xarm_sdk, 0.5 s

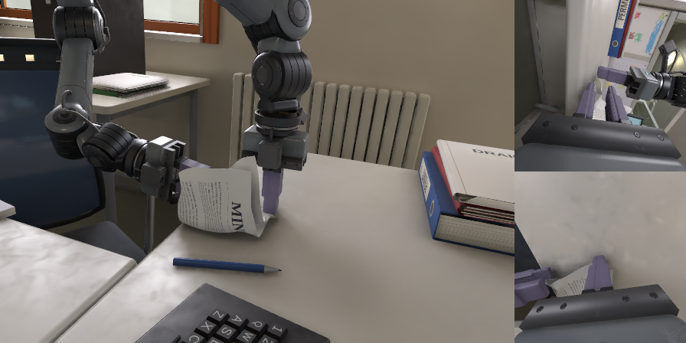R 539 16 13, 1 0 -100, 100 -10 1, 0. L 441 22 26, 98 -12 -17, 17 -2 99, 23. Base. Camera 599 -557 291, -14 92 -36, 98 18 7
right.set_servo_cartesian([538.9, 15.7, 13.1, 179.2, 0.0, 84.3])
right.set_gripper_position(0)
left.set_servo_cartesian([440.8, 21.7, 26.2, 99.8, 0.0, 82.8])
left.set_gripper_position(210)
base.move(0.0, 0.0, 0.0)

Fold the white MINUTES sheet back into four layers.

right.set_servo_cartesian([538.2, 15.2, 10.1, 179.1, -0.1, 84.3])
left.set_servo_cartesian([441.2, 21.3, 26.1, 100.1, 0.3, 82.8])
left.set_gripper_position(142)
base.move(-0.1, -0.1, 0.0)
